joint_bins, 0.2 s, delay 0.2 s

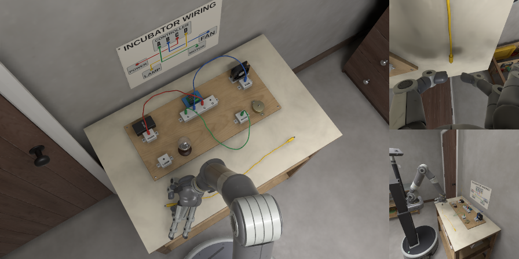R joints 38 25 13 132 -117 -49 -28, 458 -10 56, 17 58 -80, -90 43 12, 26, tips 0 -26 158, 30 125 157, 0 24 160, -30 125 157. Torso joints 701. Base. Camera 225 46 1453, 28 -20 -94, -60 -80 0

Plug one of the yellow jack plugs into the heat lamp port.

128 130 128 128 128 129 126 44 128 128 128 128 128 128 128 128 128 128 128 128 128 128 128 128
